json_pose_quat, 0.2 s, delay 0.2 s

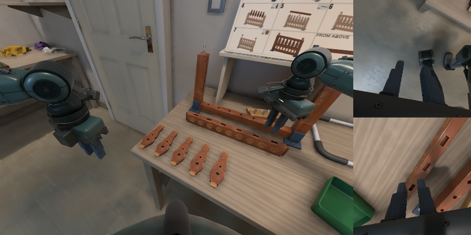R 449 -320 132, 0 -1 -100, 97 24 0, 18. L 346 226 133, -1 0 -100, -32 -95 1, 28. Base. Head 0 40. Camera 115 0 452, 77 0 -64, 0 -100 0
{"right": {"position": [0.449, -0.320, 0.132], "rotation": [0.002, 0.617, 0.787, -0.004], "gripper": 0.018}, "left": {"position": [0.346, 0.226, 0.133], "rotation": [0.003, 0.987, -0.163, -0.004], "gripper": 0.028}, "base": [0.000, 0.000, 0.000], "head": [0.000, 0.699]}

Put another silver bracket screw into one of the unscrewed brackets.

{"right": {"position": [0.474, -0.330, 0.134], "rotation": [0.051, 0.609, 0.791, -0.006]}}
